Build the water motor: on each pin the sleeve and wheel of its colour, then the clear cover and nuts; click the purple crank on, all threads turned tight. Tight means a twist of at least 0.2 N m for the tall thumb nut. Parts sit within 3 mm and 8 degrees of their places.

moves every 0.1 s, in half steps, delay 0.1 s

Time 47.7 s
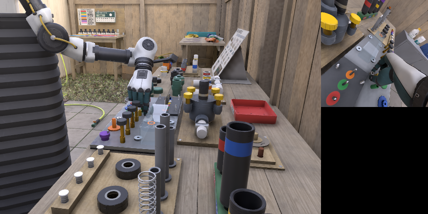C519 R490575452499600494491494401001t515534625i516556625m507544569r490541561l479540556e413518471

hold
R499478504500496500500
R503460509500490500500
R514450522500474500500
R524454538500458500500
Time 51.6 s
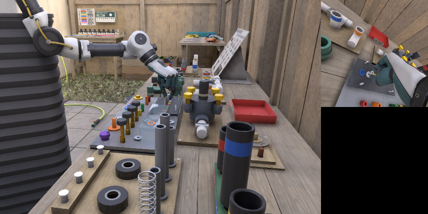C519 R510571485506600498593494465001t516535624i516557626m507544568r490541561l479540555e406520477

R498510501
R498504501
hold
R498498501t499504499
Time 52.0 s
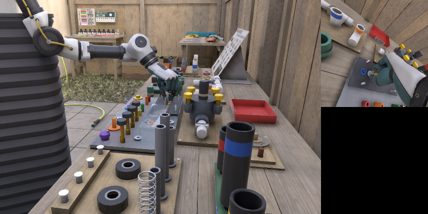C519 R510573485505600498593494465000t516535624i516557626m507544568r490541561l479540555e406520477

hold
hold
Rt500503499i501496499
Rt500501500i500499500
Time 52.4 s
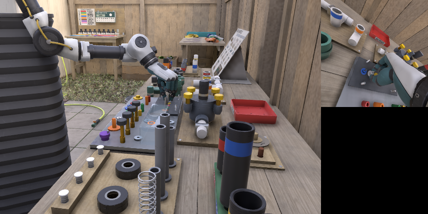C519 R510573485505600498593494465000t515535624i516557626m507544568r490541561l479540555e406520477

Rt501499500i500501500
Rt500497500i499503500
Rt500495500i499505500
Rt500494500i499508500m500500502r500500502l500500502
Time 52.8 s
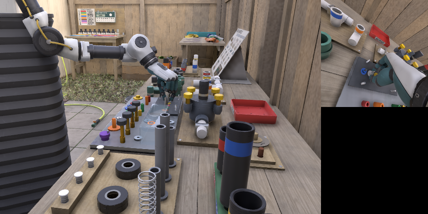C519 R510573485505600498593494465003t515533624i516559626m507544568r490541561l479540555e406520477

Rt500496500i499506500m500499503l500499503
Rm500500505l500499504
Rm500499503r499500502
Rm500500502
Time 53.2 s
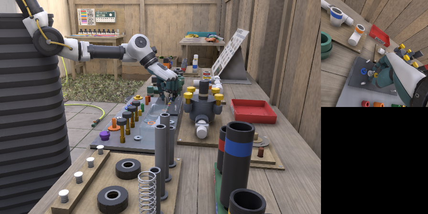C519 R510573485505600498593494465011t515528624i515566626m507543572r490541563l478539558e406520477

Rm500500501r500500502
hold
R498490501r500499501
R496472499500498500500m499500501r500499501
R492452494500492500500
R481440477500476500500
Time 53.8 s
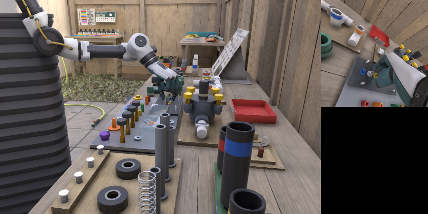C519 R510571485505600498594494465011t515528624i515566626m506543574r490541565l478539559e405520477

R465442455500458500500
R445458430500440500500
R432474412500430500500
R426494405500426500500
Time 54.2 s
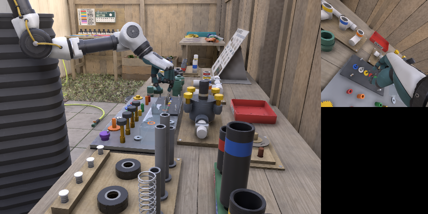C519 R504562477506600499599494489011t515528624i515566626m506543574r490540566l478539559e399522462

R425508410500428500500
R432518422500438500500
R446524438503450501500
R464528460503466501500
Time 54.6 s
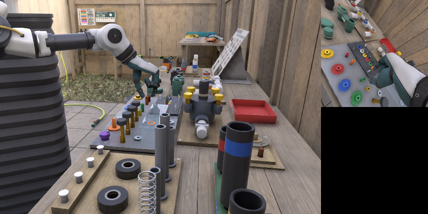C519 R490563459506600501593494536011t515528624i515566626m506543574r490540566l478539559e389511425

R481530475500480500500
R492520490500492500500
hold
hold
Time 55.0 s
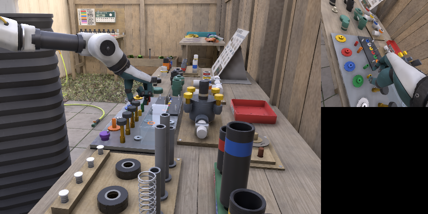C519 R485568453506600503586494551011t515528624i515566626m506543574r490540566l478539559e387504415

hold
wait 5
R501498504
hold
hold
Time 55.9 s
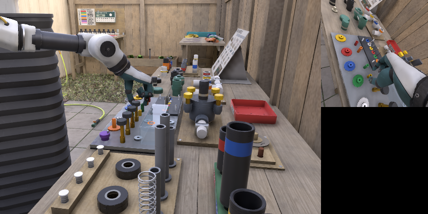C519 R485568453505600503586494551011t515528624i515566626m506543574r490540566l478539559e387504415

R499498503
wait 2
R499506496
R499514492
R500520494
R502518499
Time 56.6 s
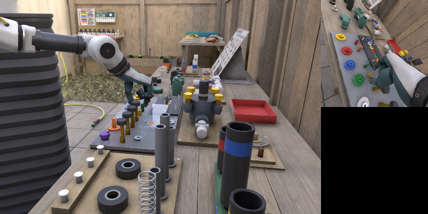C519 R485570452505600503586494551011t515528624i515566626m506543574r490540566l478539559e387504416

R501514502
R499510503
R499504503
R501502502
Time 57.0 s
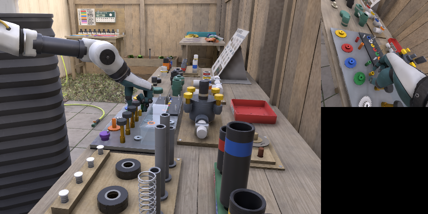C519 R485573452505600503586494551011t515528624i515566626m506543574r490540566l478539559e387506418

hold
Ri501499499
hold
Rt500505500i500494500
Ri499497500
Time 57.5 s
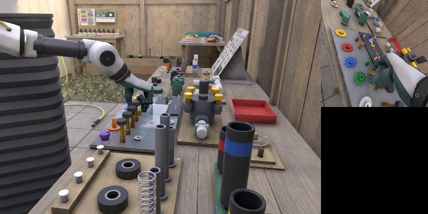C519 R485574452505600503586494551010t515528624i516565625m506543574r490540566l478539559e387506418

Rt500505500i500495500
Rt500505500i501495500
Rt500504500
Ri500497500
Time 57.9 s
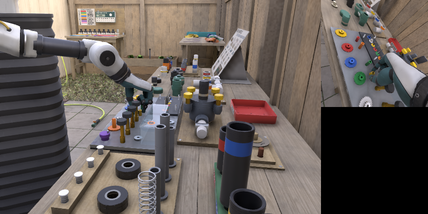C519 R485574452505600503586494551002t515534625i516559626m506543574r490540566l478539559e387506418

Rt500504498i500496498m500500499
Rt501504498m500500497r500500498l501501498
Rt501506498i501494498r500500497
Rt501506499i501495499m500500497r500500497l501500497
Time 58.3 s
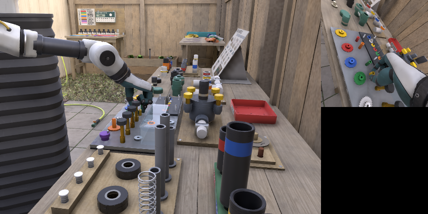C519 R485574452505600503586494551001t515535624i516558625m506543573r490540564l479540558e387506418

Rm500500497r500500497l500500498
Rr500501498
hold
R499494503
R501482504
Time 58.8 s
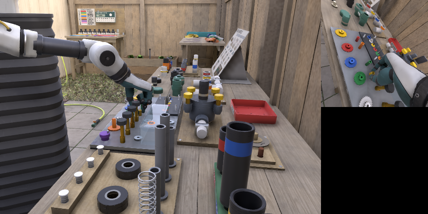C519 R485574452505600503586494551000t515535624i516558626m506544569r490541561l479540556e387506418

R505468509
R521460524500504500500
R539460544500508500500
R561458570500514500500
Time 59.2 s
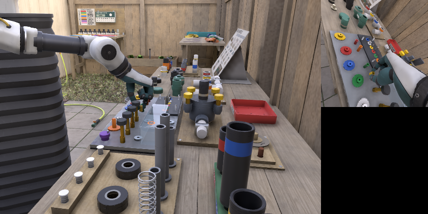C519 R486570453505600503586494550000t515535624i516558626m506544569r490541561l479540556e388505417

R571460585498516501500
R573464591500518500500
R567472582500516500500
R556480569500514500500
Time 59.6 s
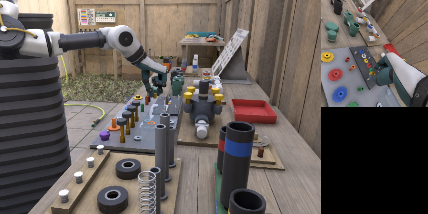C519 R499562468505600503591494541000t515535624i516558626m506544569r490541561l479540556e397515436

R544486552500512500500
R527502533
R512514517499504498500
R501514508
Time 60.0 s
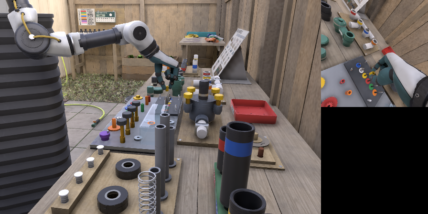C519 R509560479505600503594494534000t515535624i516558626m506544569r490541561l479540556e406518453

hold
hold
hold
hold
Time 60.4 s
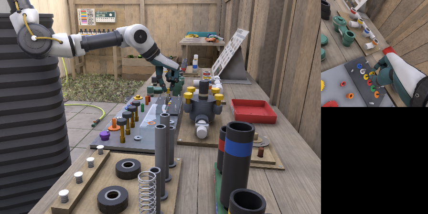C519 R509562480506600502594494533000t515535624i516558626m506544569r490541561l479540556e405519455

Rt502506499m500500499l500500499
hold
hold
hold
hold
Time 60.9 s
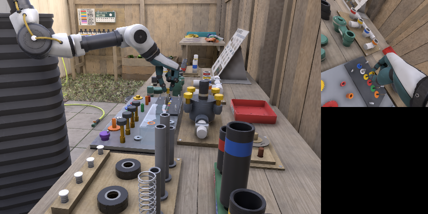C519 R509562480506600502594494533000t515535625i516558626m506544569r490541561l478540555e405519454

hold
R499496498
hold
hold
hold
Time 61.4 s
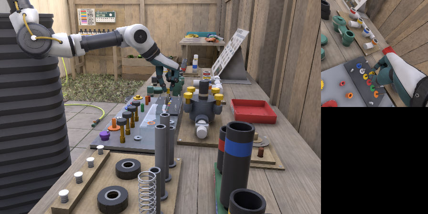C519 R509562479506600502594494533000t515535625i516558626m506544569r490541561l478540555e406519454

R498500501
R497504499
hold
R497500499
R498500501
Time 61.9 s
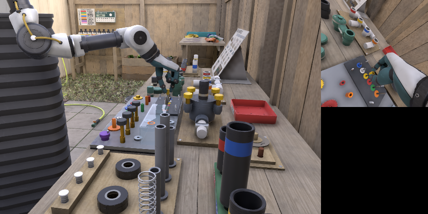C519 R509563479506600502594494533000t515535625i516558626m506544569r490541561l478540555e405519454

R498502501
R499504503
R499506503
R501510502
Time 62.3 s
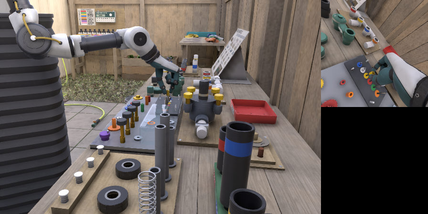C519 R509564479506600502594494533000t515535625i516558626m506544569r490541561l478540555e405519454

R500516500
R498520501
R498520501
R498520501
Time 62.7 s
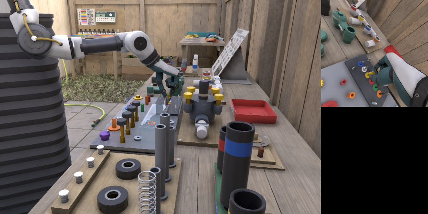C519 R509568479506600502594494533000t516535625i516558626m506544569r490541561l478540555e405519455

R498518501
R498512501
R498506501
hold
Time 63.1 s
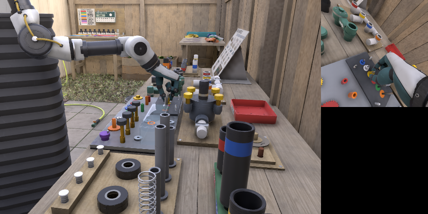C519 R509572479506600502594494533000t516536625i516558626m506544569r490541561l478540555e405519456

hold
hold
Rt500503499i500497499
Rt499500500i500499500
Rt500498500i500502500
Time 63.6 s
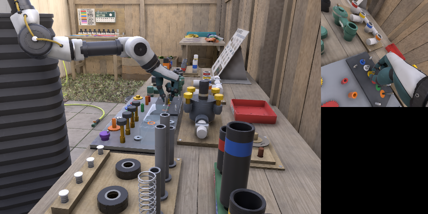C519 R509572479506600502594494533001t516535625i516558626m506544569r490541561l478540555e405519456

Rt500496500i500504500
Rt500492500i499508500m500500501r500500501l500500501
Rt500494500i499506500m500500502r500500502l500500502
Ri499503500m500499503r500499503
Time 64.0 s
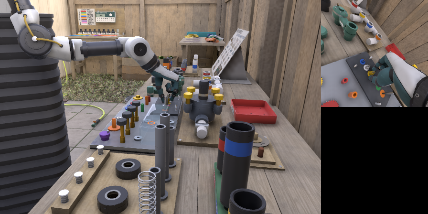C519 R509572479506600502594494533009t515529625i516564626m506544569r490541561l478540555e405519456

Rt500500499m500499503r500499503l500500502
Rm500500502r500500502
Rm500500502r500500502l500500502
Rm500501502
R499494503l501500501
R499480503l501499501
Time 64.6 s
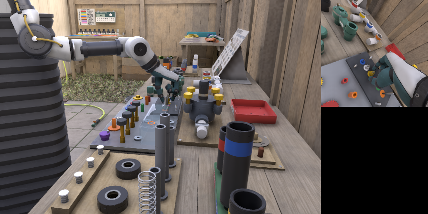C519 R509572479506600502594494533011t515528624i515566626m506543574r490540566l478540559e405519456

R499458503
R496444508
R490446519
R470462528
